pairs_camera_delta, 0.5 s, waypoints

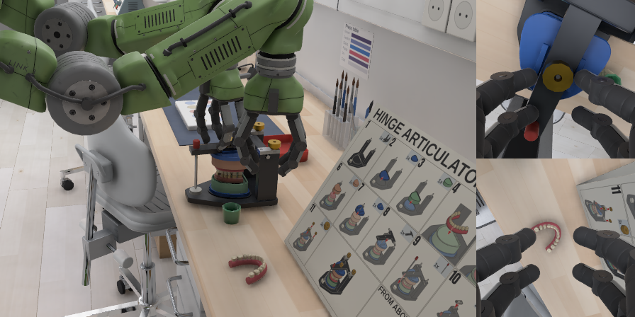R 51 6 885, -4 91 41, 100 7 -6, 31, tips 18 -24 146, 18 23 147, -18 23 147, -18 -23 147. L -35 -40 1090, -4 91 41, 62 35 -71, 30, tips 18 23 147, 18 -23 146, -18 -23 146, -18 23 146. Base. Camera 1396, 4 -91 -41

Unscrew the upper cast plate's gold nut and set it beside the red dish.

R: position x=+0 y=+0 z=+0 thumb thumb_x=+0 thumb_y=+0 thumb_z=+0 index index_x=+0 index_y=+0 index_z=+0 middle middle_x=+0 middle_y=+0 middle_z=+0 ring ring_x=+0 ring_y=+0 ring_z=+0 | L: position x=+0 y=+0 z=+0 rotation rx=-0.2 ry=+2.6 rz=+1.1 grip=-7 thumb thumb_x=+0 thumb_y=-5 thumb_z=+0 index index_x=+0 index_y=+4 index_z=+0 middle middle_x=+0 middle_y=+3 middle_z=+0 ring ring_x=+0 ring_y=-3 ring_z=+0 | base forward=+0 left=+0 turn_left=+0.0
